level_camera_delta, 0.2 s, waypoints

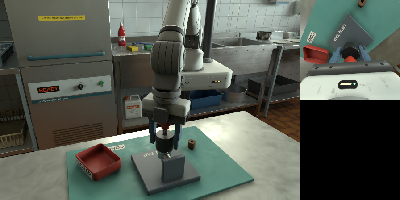R 41 335 492, 0 100 0, 92 0 -40, 55. Base. Camera 439, 0 40 91, 100 -1 0

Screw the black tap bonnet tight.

R500500500500442500500
